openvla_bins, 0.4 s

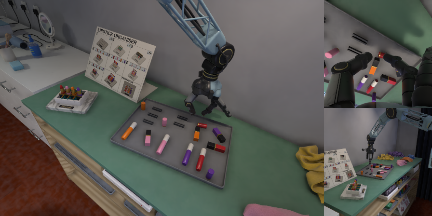R 166 14 773, -9 75 66, 99 3 10, 27, tips 0 -26 176, 30 118 163, 0 24 178, -30 124 157. Camera 581, 8 -76 -65

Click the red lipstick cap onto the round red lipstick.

134 134 127 119 194 185 45 128 128 128 128 128 128 128 128 128 128 128 128
